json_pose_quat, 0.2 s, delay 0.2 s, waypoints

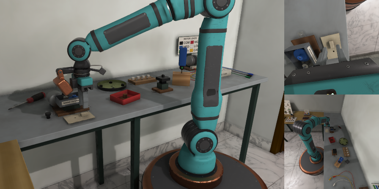R 293 462 61, 0 0 -100, -100 0 0, 30. Camera -589 780 435, 77 -54 -34, -56 -83 2
{"arm": {"position": [0.293, 0.462, 0.061], "rotation": [0.001, -0.707, 0.707, 0.002], "gripper": 0.030}}

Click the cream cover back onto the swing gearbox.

{"arm": {"position": [0.293, 0.462, 0.047], "rotation": [-0.001, -0.708, 0.707, 0.002]}}
